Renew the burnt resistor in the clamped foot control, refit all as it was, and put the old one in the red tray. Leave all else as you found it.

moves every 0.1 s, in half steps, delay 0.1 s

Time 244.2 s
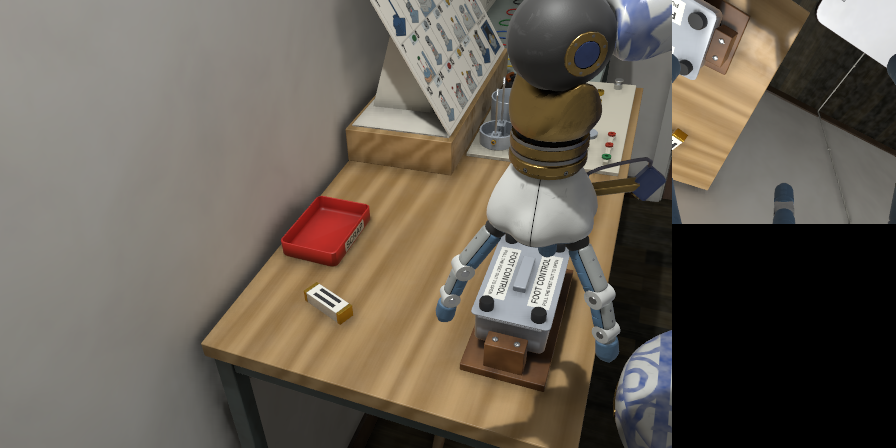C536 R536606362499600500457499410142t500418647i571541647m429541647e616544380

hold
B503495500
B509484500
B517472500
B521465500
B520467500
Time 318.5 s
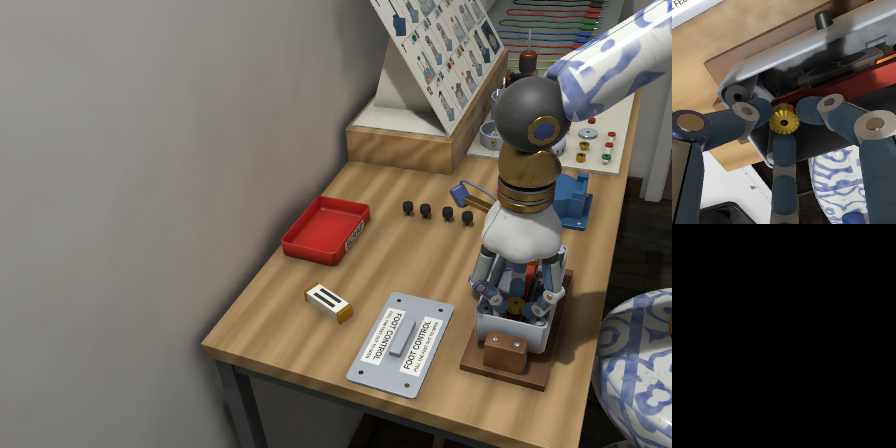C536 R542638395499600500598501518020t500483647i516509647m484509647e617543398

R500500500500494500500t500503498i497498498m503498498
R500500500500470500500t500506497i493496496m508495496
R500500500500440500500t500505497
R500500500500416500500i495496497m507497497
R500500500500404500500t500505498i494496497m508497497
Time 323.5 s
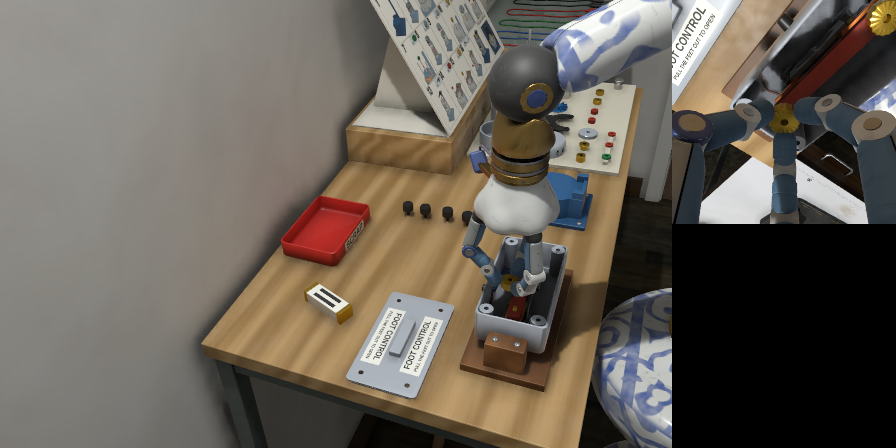C536 R539631399499600500593501462017t500484646i515508646m486509646e617543400

R476506542500586502500m507494496
R476506542500588500500
R476508542500588500500
R477512540500588500500
R477512538500586500500
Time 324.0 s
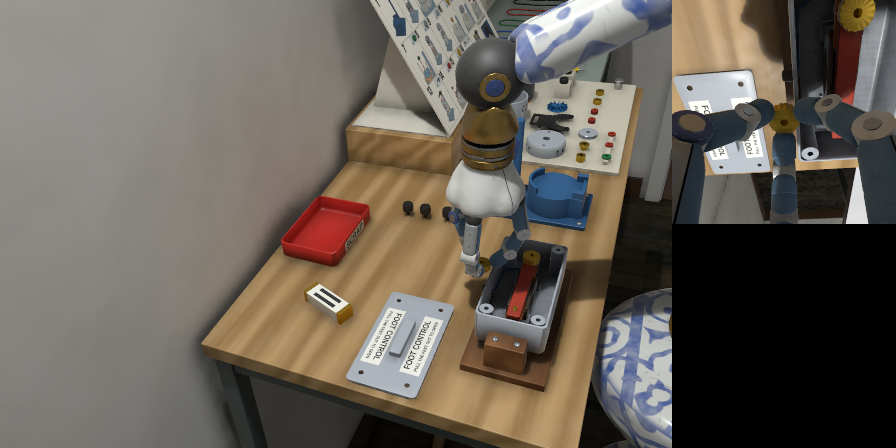C536 R533633411499600500534500406017t500484646i515508646m486509646e610544402

R477514540502588500500
R479518538502586500500
R479520536500586500500
R480524534500586502500
R480528534500588502500
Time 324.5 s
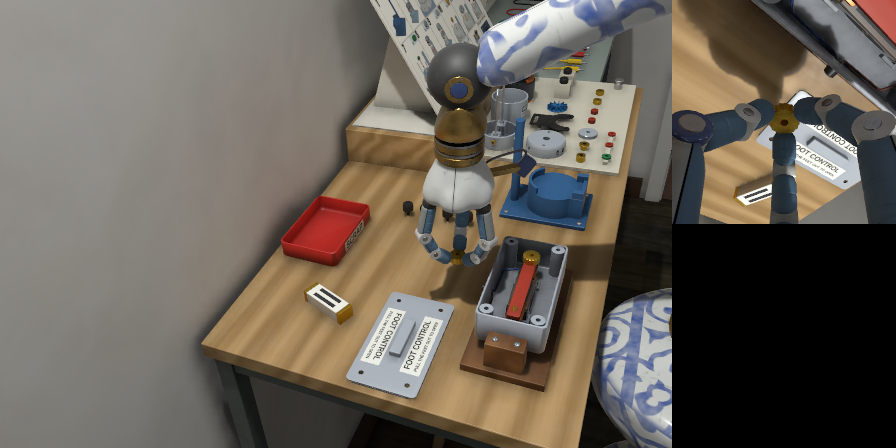C536 R527639421499600500454500411017t500484646i515508646m486509646e601545405

R483532529500588500500
R486536526500586500500
R490538518500584500500
R493540513500580502500
R496534507500564502500
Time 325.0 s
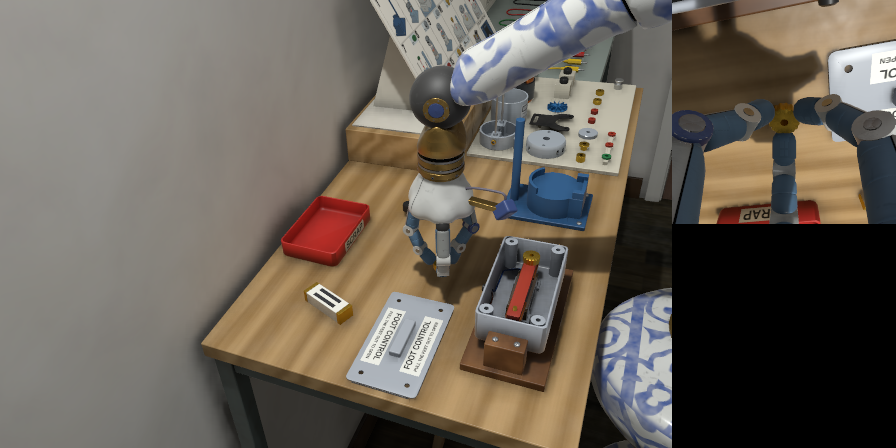C536 R523649428499600500404499473017t500484646i515508646m486509646e592548406

R499526504500542500500
R500522500502522500500
R500520500e489504493
R502512500500500500500
hold
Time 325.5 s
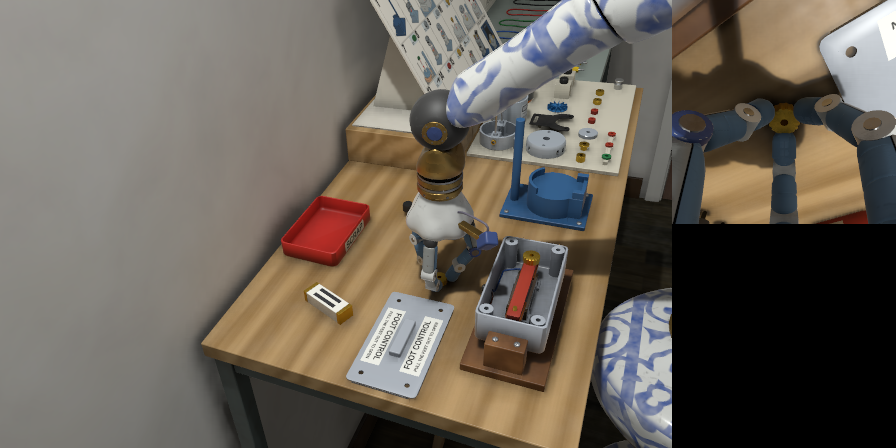C536 R523655428499600500400499493017t500484646i515508646m486509646e589549406

hold
hold
Rt500503499i495498498m504497498
Rt500501500i499500500m501500500
Rt500499500i501500500m499500500
Rt500498500i502501500m499501500
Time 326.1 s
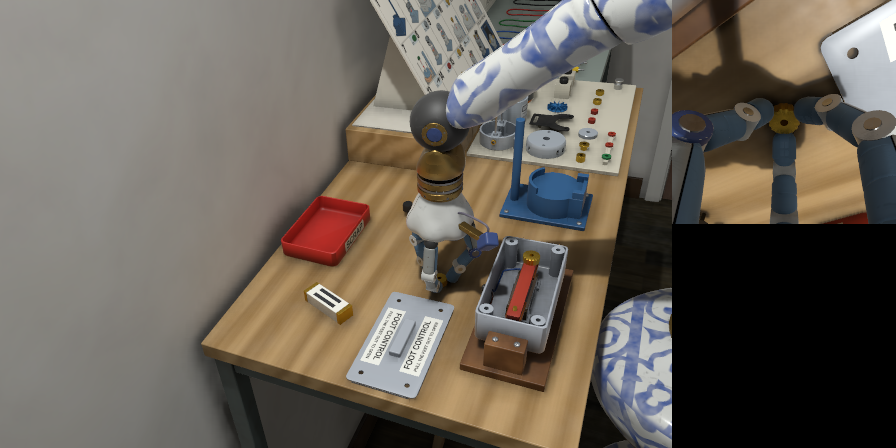C536 R523655428499600500400499493020t500483647i516508647m485509646e589549406

Rt500498500m498501500
Rt500497500i502502500m498501500
Ri502501500m498501500
Ri502501500
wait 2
R500490500500504500500
R500474500500508500500
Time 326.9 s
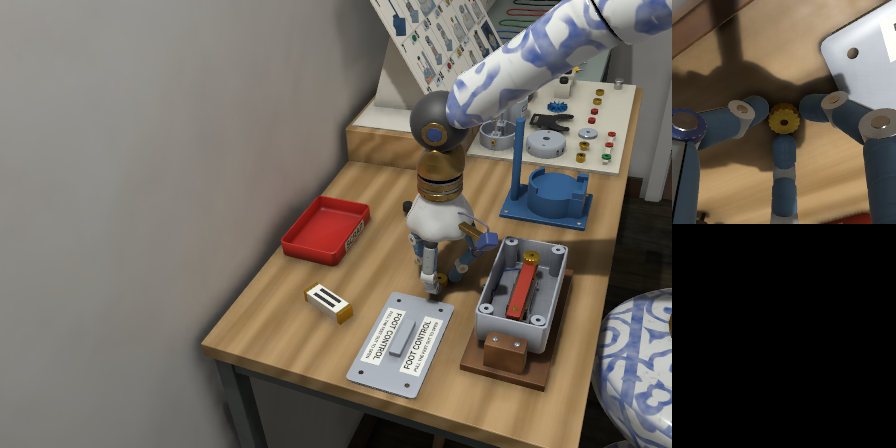C536 R523655428499600500400499494026t500479647i519510646m482511646e589549406

R500462500500524500500t500499500i500501500m499500500
R502464498500552500500
R507466497500572500500t500499500
R511464496498582500500t500499500
R515464495498586500500
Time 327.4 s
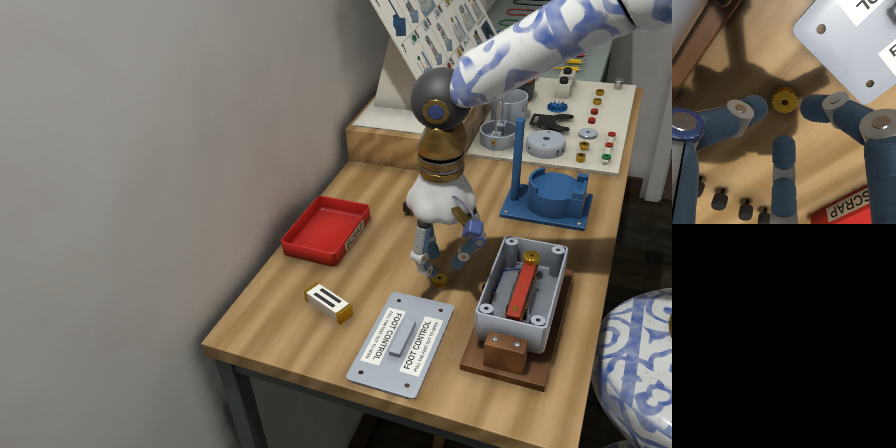C536 R524645428499600500407499537028t500478647i519511646m481511646e595547404

R520468494500588500500
R523472491500588500500
R526474492498588500500
R529476490498588500500m499501500
R531478489500588500500
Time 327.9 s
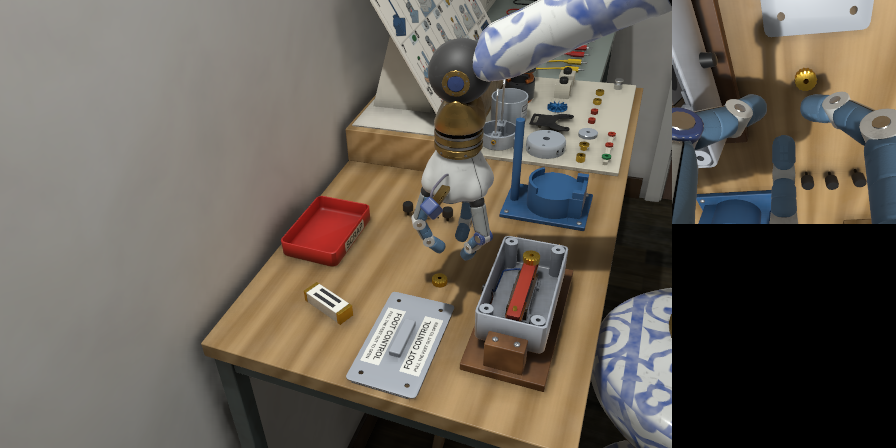C536 R530637426498600500465500594028t500477647i519511646m481511646e605545403

R531482489500586500500
R535486490498588498500
R536488488498588498500
R536490488500588500500
R536490488500588500500
